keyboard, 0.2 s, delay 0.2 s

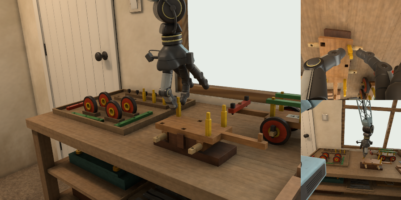R 72 234 843, 6 100 7, 64 -9 76, 25, tips 0 -25 176, 30 124 157, 0 23 178, -30 124 157. Camera 1181, -2 26 97, 100 6 0

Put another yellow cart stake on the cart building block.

> a6 r15 w20 x1
